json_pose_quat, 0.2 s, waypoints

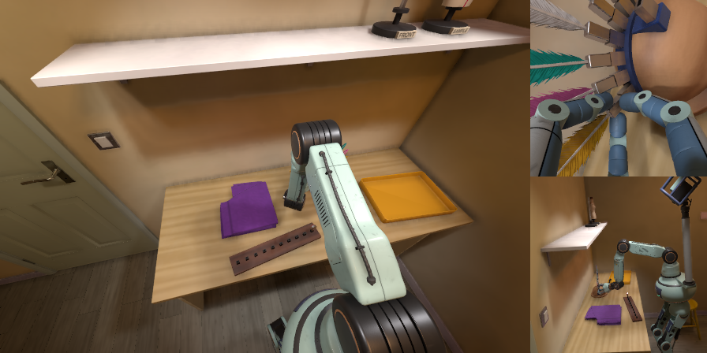R 567 -260 88, 68 -63 -39, -34 20 -92, 11, tips 0 -15 146, 10 4 145, -13 7 146. Base. Camera 42 179 834, 60 -26 -76, -40 -92 0
{"arm": {"position": [0.567, -0.260, 0.088], "rotation": [0.199, -0.366, 0.748, -0.517], "gripper": 0.011, "thumb": [0.000, -0.015, 0.146], "index": [0.010, 0.004, 0.145], "middle": [-0.013, 0.007, 0.146]}, "base": [0.000, 0.000, 0.000]}

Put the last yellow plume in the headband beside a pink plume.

{"arm": {"position": [0.565, -0.258, 0.089], "thumb": [0.000, -0.014, 0.146], "middle": [-0.013, 0.006, 0.145]}}
